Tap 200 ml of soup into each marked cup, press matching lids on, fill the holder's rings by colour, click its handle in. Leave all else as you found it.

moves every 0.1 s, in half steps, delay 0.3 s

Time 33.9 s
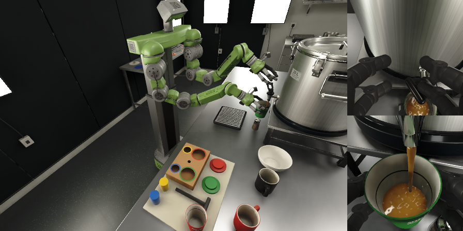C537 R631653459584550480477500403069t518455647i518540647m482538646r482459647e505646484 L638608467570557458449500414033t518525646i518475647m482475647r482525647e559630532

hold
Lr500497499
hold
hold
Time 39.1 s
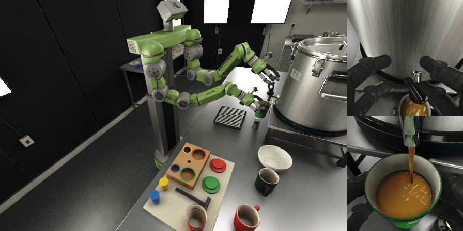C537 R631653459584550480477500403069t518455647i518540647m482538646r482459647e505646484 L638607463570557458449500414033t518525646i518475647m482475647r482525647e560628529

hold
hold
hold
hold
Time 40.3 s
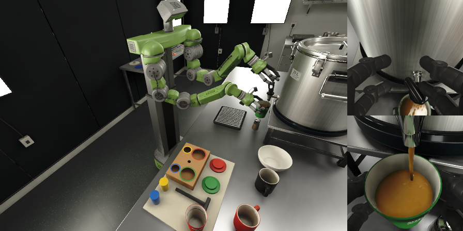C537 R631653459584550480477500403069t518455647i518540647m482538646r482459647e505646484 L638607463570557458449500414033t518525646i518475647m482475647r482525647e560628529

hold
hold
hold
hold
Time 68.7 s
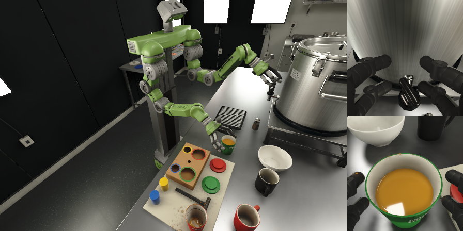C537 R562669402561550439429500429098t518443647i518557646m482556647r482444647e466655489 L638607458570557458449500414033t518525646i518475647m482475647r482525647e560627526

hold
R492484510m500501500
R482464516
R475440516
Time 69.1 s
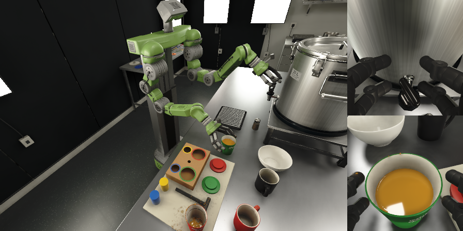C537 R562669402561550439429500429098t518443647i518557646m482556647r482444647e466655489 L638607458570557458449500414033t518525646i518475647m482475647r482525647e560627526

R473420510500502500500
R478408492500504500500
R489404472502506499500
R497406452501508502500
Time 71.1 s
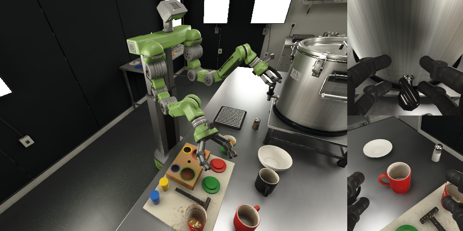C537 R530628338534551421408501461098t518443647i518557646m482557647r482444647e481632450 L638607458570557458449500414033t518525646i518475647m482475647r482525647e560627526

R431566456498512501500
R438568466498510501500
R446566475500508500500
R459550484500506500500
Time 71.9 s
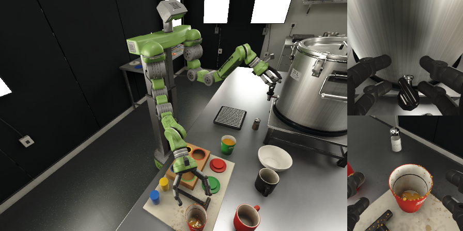C537 R505651320523550417404500474098t518443647i518557646m482557647r482444647e474639446 L638607458570557458449500414033t518525646i518475647m482475647r482525647e560627526

hold
hold
hold
R500496504
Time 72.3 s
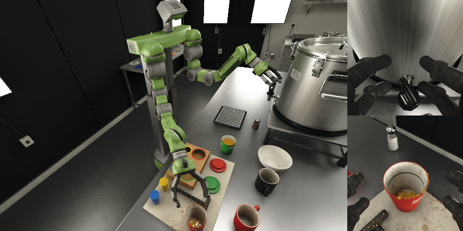C537 R505652320522551417403500475098t518443647i518557646m482557647r482444647e474639446 L638607458570557458449500414033t518525646i518475647m482475647r482525647e560627526

hold
hold
hold
R501510494
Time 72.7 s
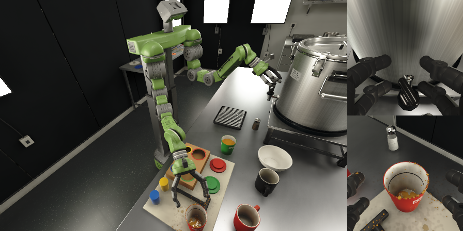C537 R505652320522551417403500475098t518443647i518557646m482557647r482444647e474639446 L638607458570557458449500414033t518525646i518475647m482475647r482525647e560627526

R505524485
R505536475
R508544471497500499500
R508542471
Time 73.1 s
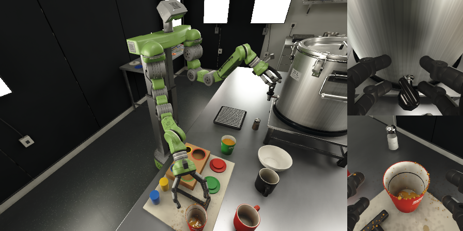C537 R506655318522551417403500475098t518443647i518557646m482557647r482444647e475639444 L638607458570557458449500414033t518525646i518475647m482475647r482525647e560627526

R506536477
R505528482
R502520489
R501508494
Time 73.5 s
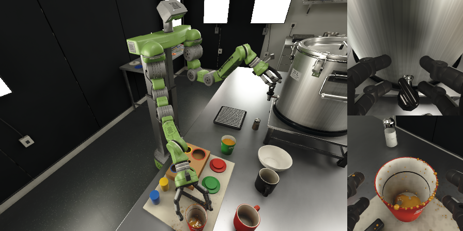C537 R507664311522550416403500475098t518443647i518557646m482557647r482444647e476639440 L638607458570557458449500414033t518525646i518475647m482475647r482525647e560627526

R500500500
hold
hold
Rt500503500i500497501m500498500r500501500
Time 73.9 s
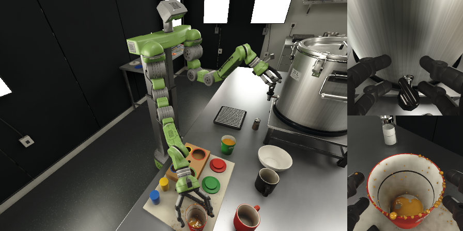C537 R508667309522550416403500475098t518443647i518557646m482557647r482444647e476639438 L638607458570557458449500414033t518525646i518475647m482475647r482525647e560627526

Rt500509500i500491501m500492500r500507500
Rt500512500i500488500m500489500r500511500
Ri500489500m500489500r500511500
Rt500505500i500489500m500489500r500511500
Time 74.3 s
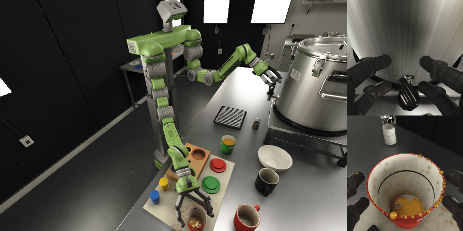C537 R508667309522550416403500475092t518447647i518554647m482554647r482445647e476639438 L638607458570557458449500414033t518525646i518475647m482475647r482525647e560627526

Rt500503500i500488500m500488500r500511500
Rt500504500i500499500m500489500r500511500
Rt500498500i500496499m500497499r500503499
Rt500503500i500490499m500491499r500510499
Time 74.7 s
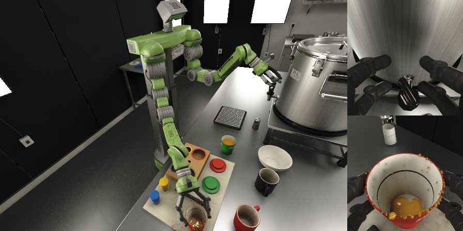C537 R508667309522550416403500475071t518455647i518542647m482541647r482458647e476639438 L638607458570557458449500414033t518525646i518475647m482475647r482525647e560627526

Rt500507499i500482497m500484497r500515497
R500494504t500509499i500484498m500486498r500516498
R502478506i500486498
R505460511500498500500
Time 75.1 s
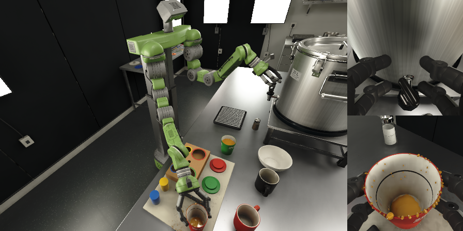C537 R508667309522550416403500475070t518455647i518541647m482539646r482459647e476639438 L638607458570557458449500414033t518525646i518475647m482475647r482525647e560627526

R518444531500496500500
R534436552500492500500
R543434567500488500500
R549434576500488500500
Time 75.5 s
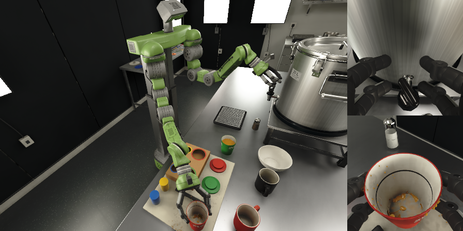C537 R510660312523550416404500473069t518455646i518540646m482539646r482459647e476638440 L638607458570557458449500414033t518525646i518475647m482475647r482525647e560627526

R552438581500488500500
R553442582500486500500
R554450584500486500500
R555456586500486500500
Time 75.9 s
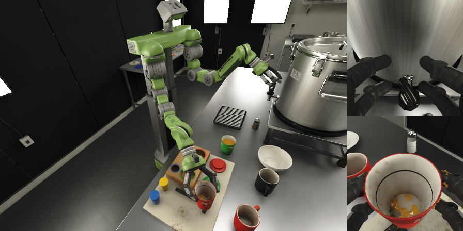C537 R520647328530549418406500465069t518455646i518540646m482539646r482459647e478638449 L638607458570557458449500414033t518525646i518475647m482475647r482525647e560627526

R558464586500484500500
R560470590502484499500
R559480593502484499500
R561488594500484500500
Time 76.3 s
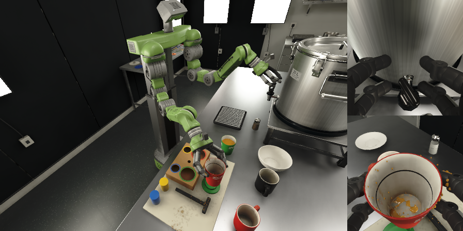C537 R532637345538549422410500456069t518455646i518540646m482539646r482459647e479639458 L638607458570558458449500414033t518525646i518475647m482475647r482525647e560627526

R561494594501484502500
R562498593501484502500
R562500593500484500500
R559500593502484499500
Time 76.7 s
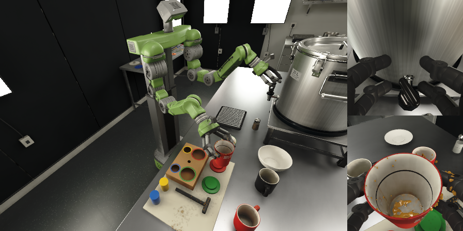C537 R545634365547549427416500446069t518455646i518540646m482539646r482459647e479640468 L638607458570557458449500414033t518525646i518475647m482475647r482525647e560627526

R561500594502484499500
R561500594500484500500
R561500591500484500500
R560500590500484500500e505506518
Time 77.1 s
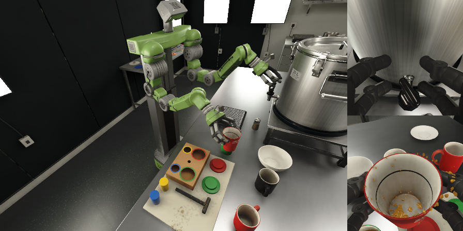C537 R559634385555550433422500437069t518455646i518540646m482539646r482459647e478641476 L638607458570558458449500414033t518525646i518475647m482475647r482525647e560627526

R559498593502484499500e505506516
R559500593502484499500e507502515
R558498591500484500500e509500513
R558498591500484500500e512500511
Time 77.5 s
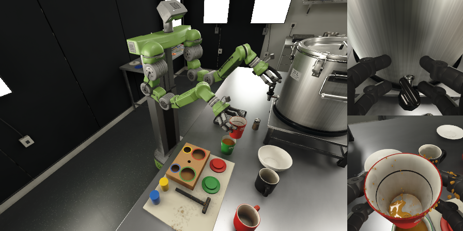C537 R572635405562550439430500429069t518455646i518540646m482539646r482459647e478643481 L638607458570558458449500414033t518525646i518475647m482475647r482525647e561627526

R559500593500484500500e516498511
R559502593500484500500e519498511
R558506591502482499500e521500510
R558510591502482499500e524502511 Le502498499
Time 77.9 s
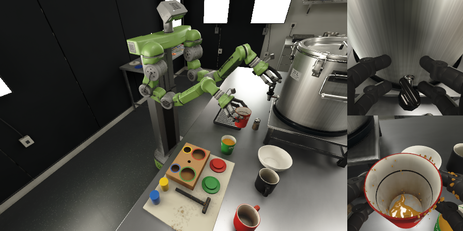C537 R585635425568550446438499421069t518455646i518540646m482539646r482459647e481642484 L638607458570557458449500414033t518525646i518475647m482475647r482525647e561627526

R557516589500484500500
R557520589500484500500
R556528587500484500500
R555532586502486499500
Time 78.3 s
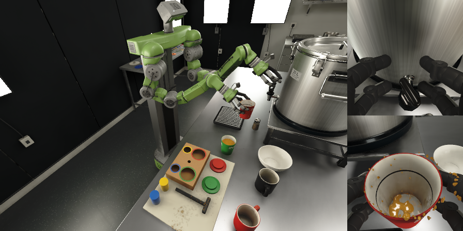C537 R599637445574550455448500415069t518455646i518540646m482539646r482459647e486643486 L638607458570558458449500414033t518525646i518475647m482475647r482525647e561627526

R551532579502486499500
R532520550
R510506520
hold
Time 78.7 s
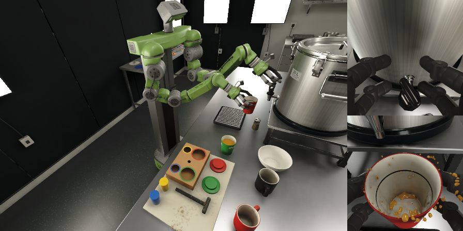C537 R611644463578550463457500410069t518455646i518540646m482539646r482459647e491643490 L638607458570557458449500414033t518525646i518475647m482475647r482525647e561627526

R494498499500498500500
hold
hold
hold
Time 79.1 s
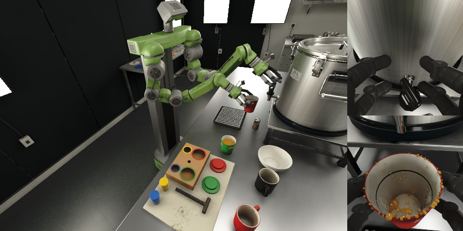C537 R613645466579550464459500409069t518455646i518540646m482539646r482459647e492643490 L638607458570557458449500414033t518525646i518475647m482475647r482525647e561627526

hold
R497500499
R496500498
hold
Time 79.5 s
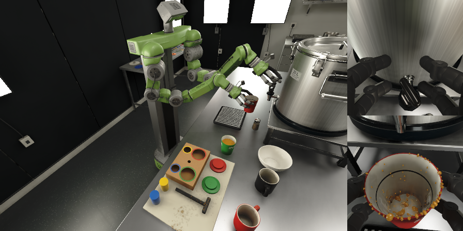C537 R613645466579550464459500409069t518455646i518540646m482539646r482459647e492643490 L638607458570558458449500414033t518525646i518475647m482475647r482525647e561627526

hold
hold
hold
hold
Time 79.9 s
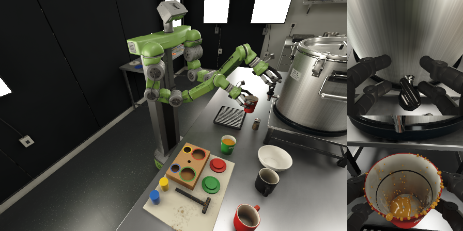C537 R613645465579550464459500409069t518455646i518540646m482539646r482459647e492643490 L638607458570557458449500414033t518525646i518475647m482475647r482525647e561627526

hold
hold
hold
hold
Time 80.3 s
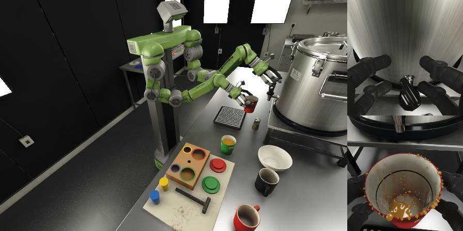C537 R613645465579550464459500409069t518455646i518540646m482539646r482459647e492643490 L638607458570558458449500414033t518525646i518475647m482475647r482525647e561627526

hold
hold
hold
hold
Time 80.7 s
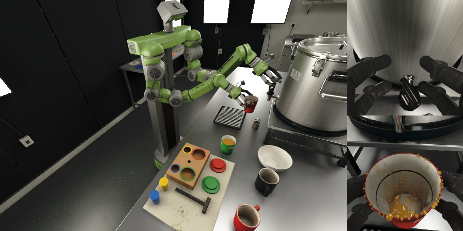C537 R613645465579550464459500409069t518455646i518540646m482539646r482459647e492643490 L638607458570557458449500414033t518525646i518475647m482475647r482525647e561627526

hold
hold
hold
hold
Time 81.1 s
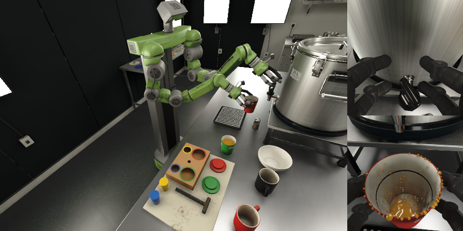C537 R613645465579550464459500409069t518455646i518540646m482539646r482459647e492643490 L638607458570558458449500414033t518525646i518475647m482475647r482525647e561627526

hold
hold
hold
hold
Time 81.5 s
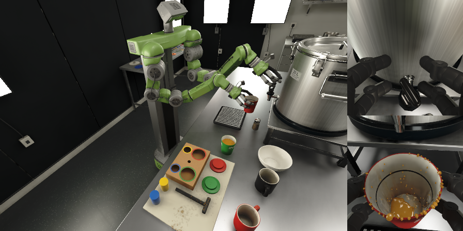C537 R613645465579550464459500409069t518455646i518540646m482539646r482459647e492643490 L638607458570558458449500414033t518525646i518475647m482475647r482525647e561627526

hold
hold
hold
hold
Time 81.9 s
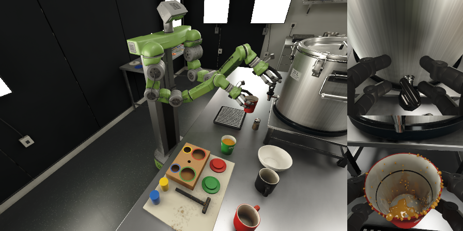C537 R613645465579550464459500409069t518455646i518540646m482539646r482459647e492643490 L638607458570557458449500414033t518525646i518475647m482475647r482525647e561627526

hold
hold
hold
hold
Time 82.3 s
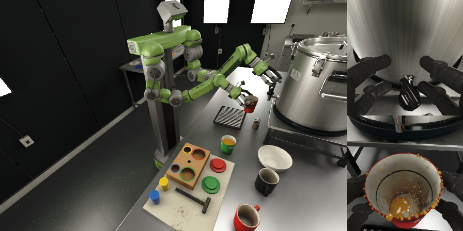C537 R613645465579550464459500409069t518455646i518540646m482539646r482459647e492643490 L638607458570558458449500414033t518525646i518475647m482475647r482525647e561627526

hold
hold
hold
hold
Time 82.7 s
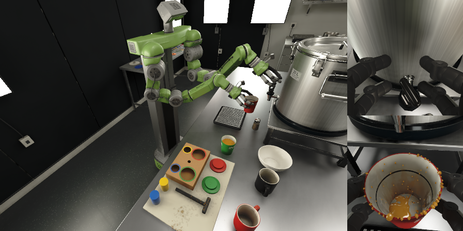C537 R613645465579550464459500409069t518455646i518540646m482539646r482459647e492643490 L638607458570558458449500414033t518525646i518475647m482475647r482525647e561627526

hold
hold
hold
hold
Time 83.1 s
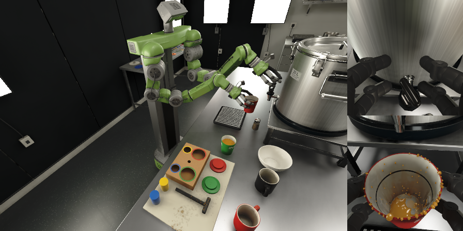C537 R613645465579550464459500409069t518455646i518540646m482539646r482459647e492643490 L638607458570557458449500414033t518525646i518475647m482475647r482525647e561627526

hold
hold
hold
hold
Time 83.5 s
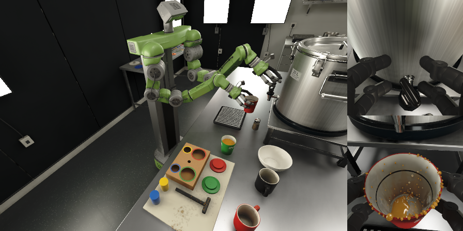C537 R613645465579550464459500409069t518455646i518540646m482539646r482459647e492643490 L638607458570558458449500414033t518525646i518475647m482475647r482525647e561627526

hold
hold
hold
hold
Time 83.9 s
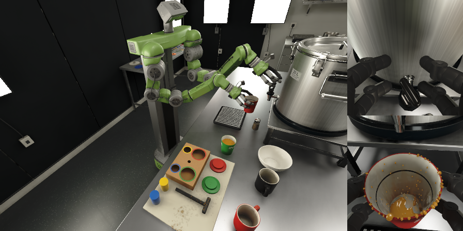C537 R613645465579550464459500409069t518455646i518540646m482539646r482459647e492643490 L638607458570558458449500414033t518525646i518475647m482475647r482525647e561627526

hold
hold
hold
hold
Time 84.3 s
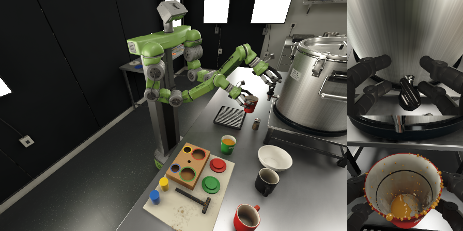C537 R613645465579550464459500409069t518455646i518540646m482539646r482459647e492643490 L638607458570558458449500414033t518525646i518475647m482475647r482525647e561627526

hold
hold
hold
hold
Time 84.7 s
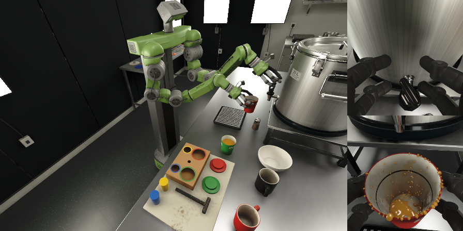C537 R613645465579550464459500409069t518455646i518540646m482539646r482459647e492643490 L638607458570558458449500414033t518525646i518475647m482475647r482525647e561627526

hold
hold
hold
hold
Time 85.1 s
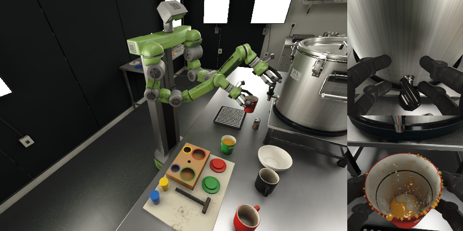C537 R613645465579550464459500409069t518455646i518540646m482539646r482459647e492643490 L638607458570558458449500414033t518525646i518475647m482475647r482525647e561627526

hold
hold
hold
R508504502499496498500
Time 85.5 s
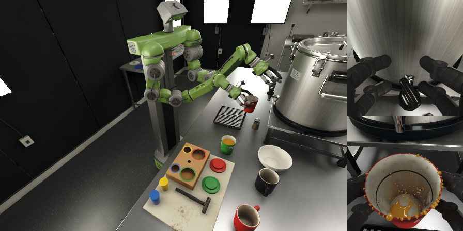C537 R613645465579550464459500409069t518455646i518540646m482539646r482459647e492643490 L638607458570558458449500414033t518525646i518475647m482475647r482525647e561627526

R518508503499490498500
R527512502500486500500
R534516502502482499500
R539516498502482499500
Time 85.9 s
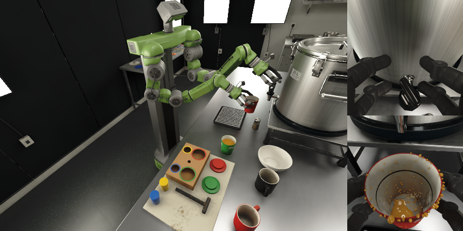C537 R615646465580549467462500408069t518455646i518540646m482539646r482459647e493644490 L638607458570557458449500414033t518525646i518475647m482475647r482525647e561627526

R539518494500482500500
R538514485499488498500
R534510478499492498500
R525506477
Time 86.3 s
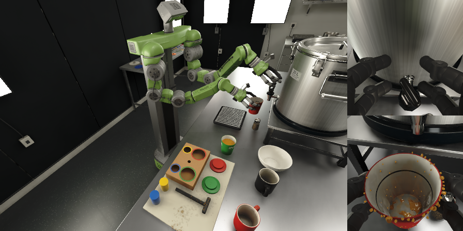C537 R624650465584550478474500403069t518455646i518540646m482539646r482459647e498643487 L638607458570557458449500414033t518525646i518475647m482475647r482525647e561627526

R518502479
R509498487
hold
hold
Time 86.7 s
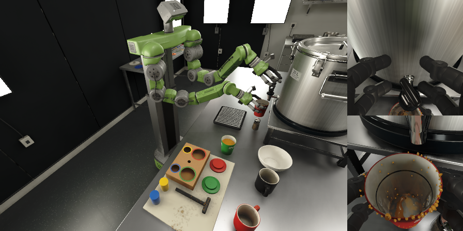C537 R630652460585549480478500403069t518455646i518540646m482539646r482459647e503642485 L638607458570558458449500414033t518525646i518475647m482475647r482525647e561627526

hold
hold
hold
hold
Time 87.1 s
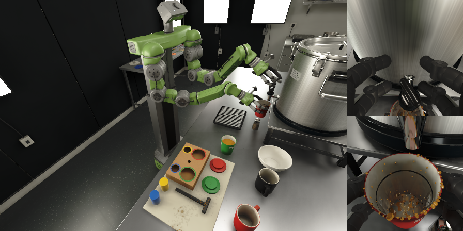C537 R631652460585549480478500403069t518455646i518540646m482539646r482459647e504641484 L638607458570557458449500414033t518525646i518475647m482475647r482525647e560627526

hold
hold
hold
hold
